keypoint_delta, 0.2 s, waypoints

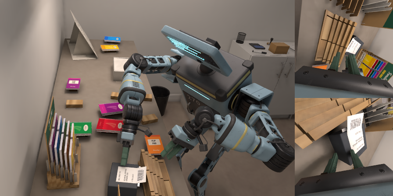R -12 811 774, -8 75 -66, -9 -67 -74, 39. L 150 718 740, -56 82 -16, -77 -58 -27, 24. Base. Camera 882, 6 53 84, 99 -10 0

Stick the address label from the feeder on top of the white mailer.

R486509495499501504499510508 L465514480478478510474487500 B500500500
